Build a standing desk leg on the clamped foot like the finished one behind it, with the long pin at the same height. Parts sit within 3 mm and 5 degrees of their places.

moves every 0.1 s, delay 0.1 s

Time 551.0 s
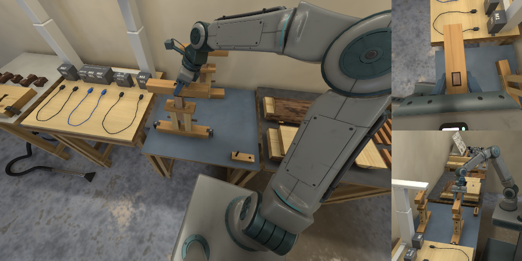C557 R478607370456589508515499599044e561532302

R501504500
R500503500
hold
hold
hold
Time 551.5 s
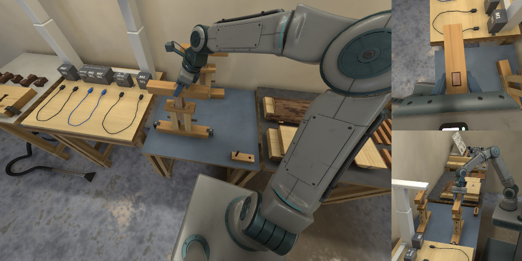C557 R478608370455589508516498599044e561532303

R500499500
hold
hold
hold
R500500500500500500514
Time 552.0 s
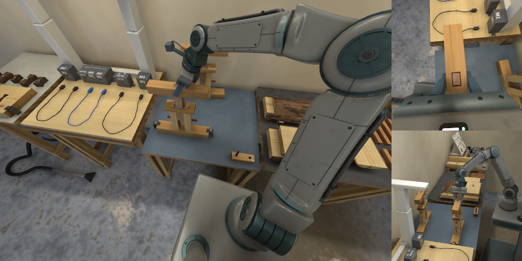C557 R478608370456589508516499599044e561532303

hold
hold
R502495499
R503487499
R507474495
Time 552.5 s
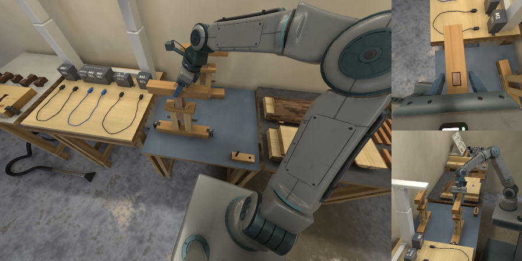C557 R479605370456589508516499599058e561531301

R512463490500498500496
R516460484500493501500
R518464481500486502492
R516471481500482502500
R514476482501481502496
